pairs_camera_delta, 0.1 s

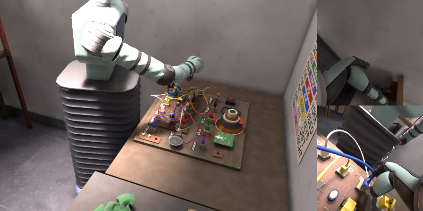R 70 -70 1427, -11 89 45, -94 -24 25, 9, tips 13 24 104, 13 54 105, 6 38 54. L -199 -102 1734, 95 -22 -23, -28 -29 -91, 81, tips 13 10 103, 18 -89 104, 3 -90 105. Base. Camera 1613, 4 -82 -56

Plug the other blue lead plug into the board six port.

R: position x=+0 y=+1 z=+1 grip=-9 thumb thumb_x=+1 thumb_y=+13 thumb_z=-3 index index_x=+1 index_y=-12 index_z=-4 middle middle_x=+0 middle_y=+0 middle_z=+0 | L: position x=+0 y=+0 z=+0 thumb thumb_x=+0 thumb_y=+0 thumb_z=+0 index index_x=+0 index_y=+0 index_z=+0 middle middle_x=+0 middle_y=+0 middle_z=+0 | base forward=+0 left=+0 turn_left=+0.0
